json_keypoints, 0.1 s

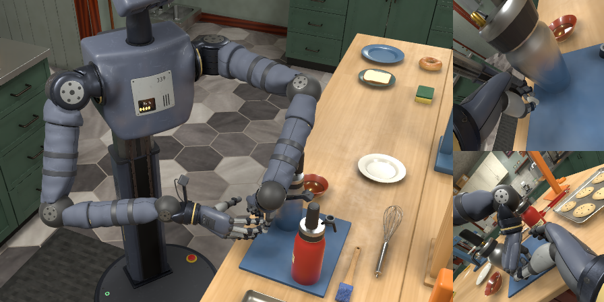R 486 111 129, -2 98 -17, 100 3 0, 96, tips 15 -9 124, 21 103 125, 4 104 125, -13 103 122, -28 101 104. L 476 176 48, 0 0 -100, 92 -39 0, 9, tips 15 -34 124, 24 -57 126, 6 -57 125, -10 -41 62, -21 -40 56. Base. Camera 1365 -476 1106, -70 41 -59, 50 87 1
{"right": {"points": [488.6, -7.5, 149.8, 427.8, 109.2, 128.7, 543.7, 112.1, 129.2], "thumb": [14.8, -9.5, 123.8], "index": [20.8, 103.1, 125.1], "middle": [3.6, 103.5, 125.4], "ring": [-12.8, 103.4, 121.6], "little": [-28.0, 101.4, 103.9]}, "left": {"points": [476.5, 176.8, 168.5, 489.1, 170.8, 48.4, 462.8, 182.1, 48.5], "thumb": [14.9, -33.6, 124.1], "index": [24.2, -57.2, 125.9], "middle": [6.0, -57.1, 125.4], "ring": [-10.3, -40.5, 62.3], "little": [-21.1, -39.8, 55.9]}, "base": [0.0, 0.0, 0.000]}

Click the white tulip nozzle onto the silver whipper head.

{"right": {"points": [488.6, -7.7, 149.8, 427.7, 109.0, 128.8, 543.7, 111.9, 129.3], "thumb": [14.9, -9.6, 123.8], "index": [20.8, 103.6, 124.6], "middle": [3.7, 103.7, 125.3], "ring": [-12.7, 103.3, 121.4], "little": [-27.6, 102.3, 103.3]}, "left": {"points": [475.3, 177.7, 190.8, 483.8, 173.4, 70.7, 465.4, 181.2, 70.8], "thumb": [16.1, -43.6, 120.8], "index": [22.9, -50.0, 123.8], "middle": [5.5, -51.3, 122.5], "ring": [-10.3, -40.5, 60.0], "little": [-20.5, -40.3, 54.6]}}
